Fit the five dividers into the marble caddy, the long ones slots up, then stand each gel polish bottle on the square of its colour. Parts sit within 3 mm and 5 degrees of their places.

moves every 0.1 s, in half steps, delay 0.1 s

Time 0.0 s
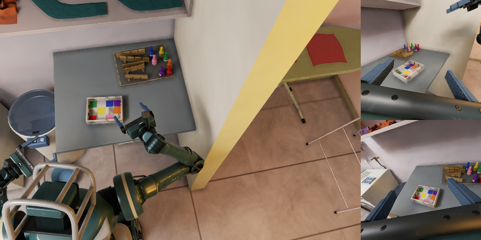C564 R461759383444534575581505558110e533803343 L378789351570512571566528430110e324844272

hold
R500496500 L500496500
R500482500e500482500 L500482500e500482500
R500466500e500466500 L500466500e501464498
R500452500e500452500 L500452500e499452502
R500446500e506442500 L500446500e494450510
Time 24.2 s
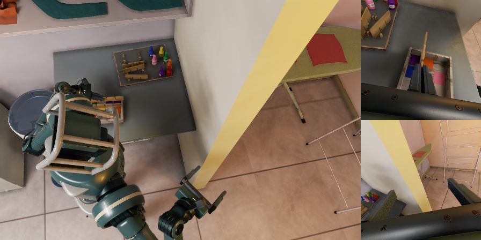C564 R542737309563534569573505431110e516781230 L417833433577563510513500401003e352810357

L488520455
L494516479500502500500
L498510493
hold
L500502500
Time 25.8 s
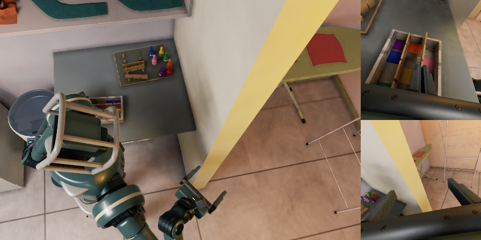C564 R542737309563534570573505431110e516781231 L414843422577563508510500401003e357807345

hold
L500508500
L500516500
L500520500
L500518500
hold
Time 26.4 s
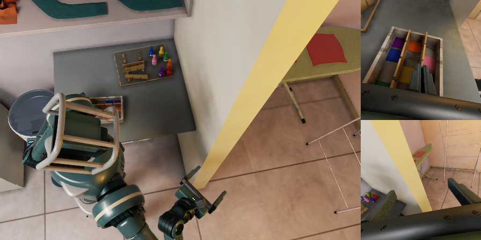C564 R542737309563534570573505431110e516781231 L414846422577563508510500400003e357808345

hold
hold
L499502502500500500514
hold
L500500500
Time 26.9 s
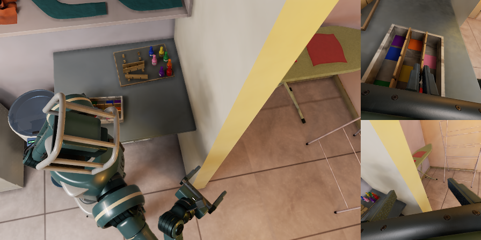C564 R542737309563534570573505431110e516781231 L414847422577563508510500400013e358808345

hold
L500498500
L500486500
L500470500
L502448507e488494508
L504432517e480498523
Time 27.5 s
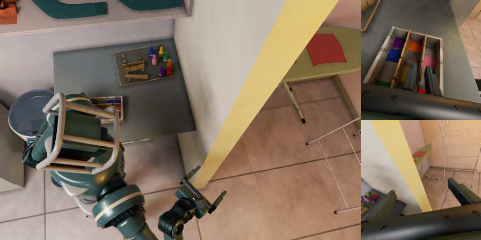C564 R542737309563534570573505431110e516781231 L414844422578563508510500401017e357807345

L505434539
L507448559
L508466558
L506480542
L501490520
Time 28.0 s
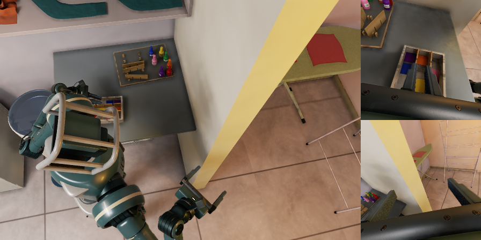C564 R542737309563534570573505431110e516781230 L416831433577563508510500400017e350809358

hold
L500500500
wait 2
B502497500
B507492500
B512485499
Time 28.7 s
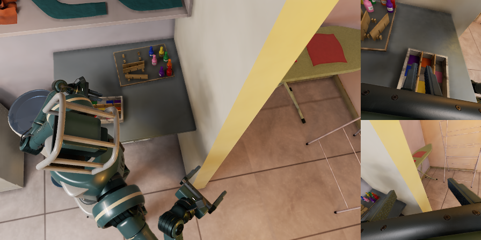C564 R542737309563534569573505431110e517781230 L416829435578563508510500401017e350809361

B517479499
B521474499
B525470498
B527467498
B530464498
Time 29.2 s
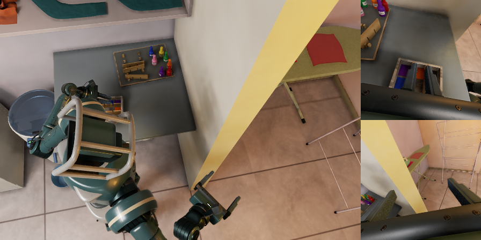C564 R554737305564534569572505431110e530781225 L428829431578563508510500400017e364809357

B531463498
B531462498
B530463498
B529465498
B526469498
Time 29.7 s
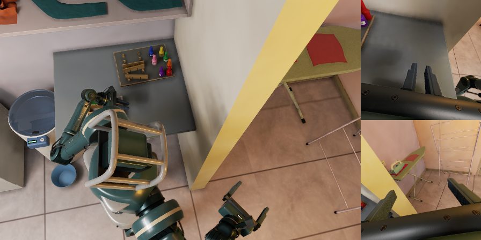C564 R580737295564534569572505431110e553781217 L455829423578563507509500400017e388809349

B523472499
B519476499
B515481499
B511487499
B506494500
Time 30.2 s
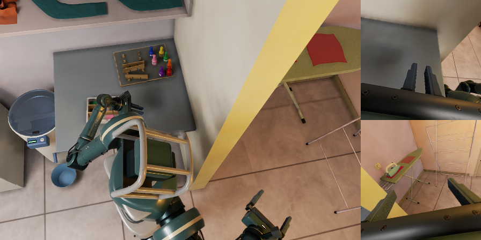C564 R597737288564534569571505430110e569781211 L472829417577563507509500400017e405809344

hold
hold
hold
hold
hold
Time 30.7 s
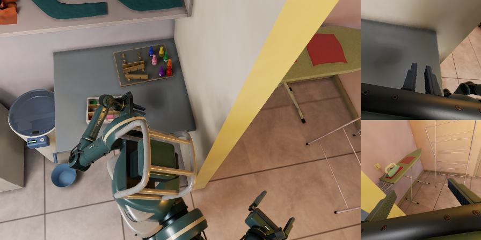C564 R598737288564534568571505430110e571781210 L474829416578563507509500400017e407809343

hold
L499500502
L497502513500500503500
L492504530499500504500
L485508556499502507500
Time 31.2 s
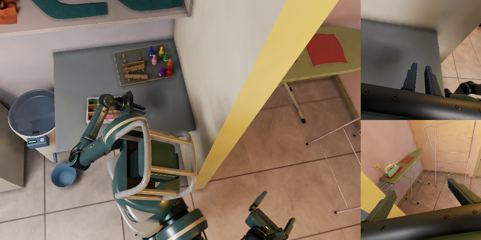C564 R598737288565534568571505430110e571781210 L474830418577564507508500400017e407809344

L477512578499502510500
L472514593501502514500
L471514600500502516500
L471514603500504516500
L470516604500504516500
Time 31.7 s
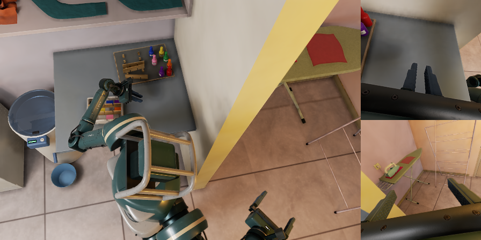C564 R598737288564534569571505430110e571781210 L468833440570572504506500400017e403808366

L470516601500502516500
L470516601500502516500
L470516601500502516500
L471516603500502516500e525468593
L474514597500502516500e530466587
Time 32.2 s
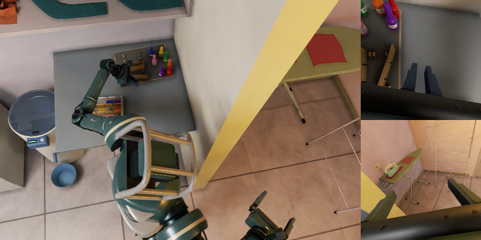C564 R598737288564534569571505430110e571781210 L460838466559581501503500400017e405801392

L476512588501502514500
L479510567501500511500
L486508543501500508500
L493504520
hold
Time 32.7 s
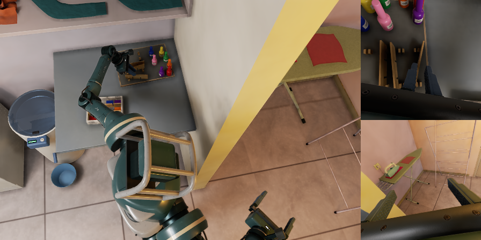C564 R598737288565534568571505430110e571781210 L454840484550586500501500400017e412793410

L500502500
hold
L501504498
L508516499
L513532501
L516542500
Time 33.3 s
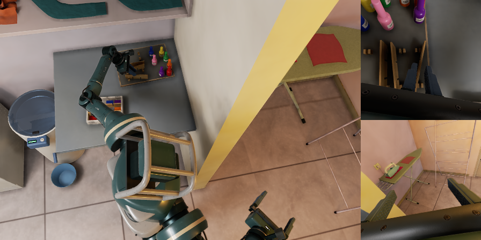C564 R598737288565534568571505430110e571781210 L455842484550586500501500400017e412793411

L514542499
L510530501501498498500
L504518501
hold
hold
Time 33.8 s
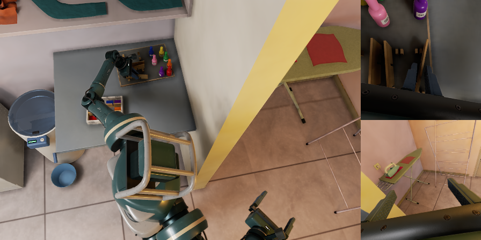C564 R598737288565534568571505430110e571781210 L458850484551586501502500400017e415795411

hold
L500500500500500500483
hold
hold
hold
L500492500
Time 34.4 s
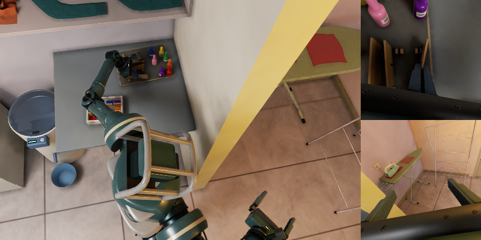C564 R598737288565534568571505430110e571781210 L458850484551586501502500400004e415795411

L500474500
L497458497500498500500
L491448489500492500500
L482452479500482500500
L469462468500472500500e466518444
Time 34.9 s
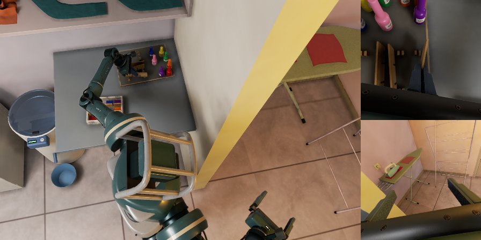C564 R598737288565534568571505430110e571781210 L457844484551586502503500400003e412794409

L462474461500464500500
L457482458498460499500
L459486456498462499500
L459490456500462500500
L457494458499462502500
